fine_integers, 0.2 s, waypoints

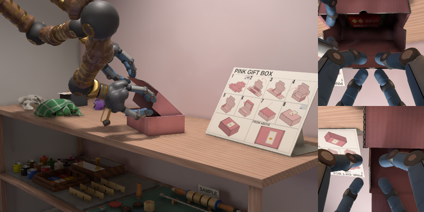R 665 -249 123, 93 -18 -31, 35 67 66, 48, tips 0 -34 179, 33 0 179, 0 33 179, -35 0 178. L 654 -113 224, 69 -15 -71, -35 79 -50, 26, tips 0 24 179, 23 0 179, -1 -22 178, -24 -2 179. Base. Camera -233 -1665 373, 55 82 -15, 83 -56 0
66459,-24893,12295,8714,16972,3910,4832,0,-3446,17877,3325,18,17859,26,3346,17866,-3464,-13,17840,65437,-11337,22372,-6880,23106,-4745,2618,0,2365,17868,2303,-17,17875,-72,-2213,17768,-2423,-166,17929,0,0,0

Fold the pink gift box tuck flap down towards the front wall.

64512,-24459,12890,8708,16963,3912,5605,0,-3815,17919,3754,-42,17902,31,3719,17916,-3767,-43,17873,65499,-11286,22233,-6879,23092,-4750,3308,0,2371,17867,2342,-17,17893,28,-2913,18068,-2423,34,17829,9,6,0
